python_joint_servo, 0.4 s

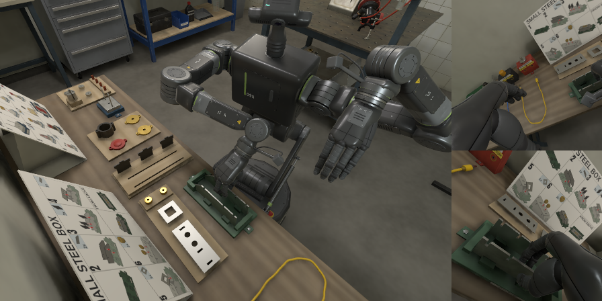R joints 105 -6 -95 94 59 -99 107, 460 119 907, 7 -6 -100, 98 -16 8, 12, tips 15 33 125, 25 60 126, 6 60 125, -10 41 58, -22 40 53. L joints 152 75 -95 115 100 -99 41, 372 340 1158, 0 0 -100, -100 0 0, 96, tips 15 12 123, 21 -106 124, 4 -106 125, -13 -107 122, -28 -104 102. Torso joints 209. Base. Camera 837 361 1598, -55 -37 -75, -60 80 4
right.servo_j([1.837, -0.105, -1.664, 1.634, 1.032, -1.727, 1.859])
right.gripper.move(0.012)
right.move_thumb(0.015, 0.033, 0.125)
right.move_index(0.025, 0.060, 0.126)
right.move_middle(0.006, 0.060, 0.125)
right.move_ring(-0.010, 0.041, 0.058)
right.move_little(-0.022, 0.040, 0.053)
left.servo_j([2.654, 1.301, -1.652, 2.008, 1.741, -1.735, 0.717])
left.gripper.move(0.096)
left.move_thumb(0.015, 0.012, 0.123)
left.move_index(0.021, -0.106, 0.124)
left.move_middle(0.004, -0.106, 0.125)
left.move_ring(-0.013, -0.107, 0.122)
left.move_little(-0.028, -0.104, 0.102)
torso.move(0.209)
base.move(0.000, 0.000, 0.000)

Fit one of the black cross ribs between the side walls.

right.servo_j([1.843, -0.104, -1.657, 1.633, 1.037, -1.731, 1.854])
right.gripper.move(0.013)
right.move_thumb(0.015, 0.033, 0.124)
right.move_index(0.024, 0.061, 0.125)
right.move_middle(0.006, 0.061, 0.125)
right.move_ring(-0.010, 0.041, 0.064)
right.move_little(-0.021, 0.039, 0.058)
